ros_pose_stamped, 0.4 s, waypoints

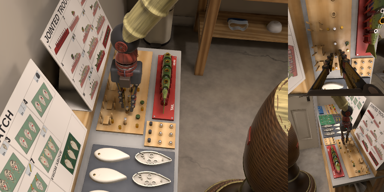R 619 13 54, 0 0 -100, -98 -19 0, 17. Base. Camera 397 633 852, 17 -63 -76, -96 -28 2
pose: {position: {x: 0.6187, y: 0.0132, z: 0.0542}, orientation: {x: 0.771, y: -0.637, z: 0.000, w: 0.001}}
gripper: {position: 0.0170}
base: {forward: 0.0000, left: 0.0000, turn_left: 0.000}

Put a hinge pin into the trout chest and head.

pose: {position: {x: 0.6188, y: 0.0132, z: 0.0505}, orientation: {x: 0.771, y: -0.637, z: 0.001, w: 0.000}}
gripper: {position: 0.0000}
base: {forward: 0.0003, left: -0.0002, turn_left: 0.000}
